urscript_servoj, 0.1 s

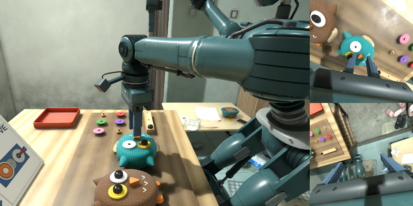R joints 144 43 -123 87 -54 100 -144, 443 -269 333, 0 0 -100, 0 -100 0, 110. L joints 98 45 -98 98 -84 87 -108, 480 212 95, 0 0 -100, 34 -94 0, 30. Torso joints 274. Base. Camera 451 696 364, -4 -93 -37, -100 2 5
servoj([2.5177, 0.7547, -2.1409, 1.5235, -0.9357, 1.7519, -2.5103]) # right
rq_move(0) # right
servoj([1.7128, 0.7922, -1.7181, 1.7067, -1.4747, 1.5145, -1.8854]) # left
rq_move(185) # left
set_torso([0.274])
set_base([0.000, 0.000, 0.0000])

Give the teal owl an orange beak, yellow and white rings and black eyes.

servoj([2.5167, 0.7566, -2.1417, 1.5274, -0.9371, 1.7489, -2.5092]) # right
servoj([1.7131, 0.7099, -1.7301, 1.7632, -1.4718, 1.4876, -1.7502]) # left
set_torso([0.275])
set_base([0.000, 0.000, 0.0002])
